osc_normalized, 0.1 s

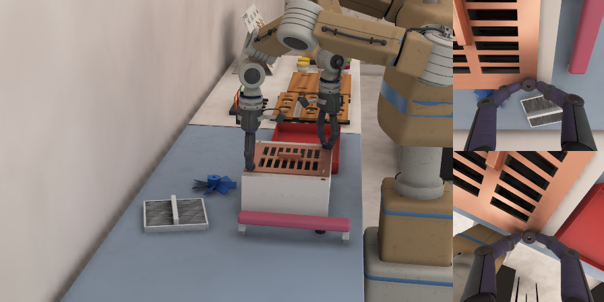R 251 -95 921, 0 0 -100, 45 -89 0, 24, tips 0 -20 145, 0 20 145. L 440 90 921, 0 0 -100, -4 100 0, 25, tips 0 21 145, 0 -21 146. Base. Camera 219 1773 1576, 16 -93 -35, -99 -17 0

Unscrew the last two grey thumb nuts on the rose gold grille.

[0.001, -0.001, 0.005, -0.013, 0.001, -0.331, 0.63, 0.000, 0.000, 0.000, 0.000, 0.000, 0.000, 0.000, 0.000, 0.000, 0.000, -0.001, -0.332, 0.55, 0.000, 0.006, 0.005, 0.000, -0.012, 0.007, 0.000, 0.000, 0.000]
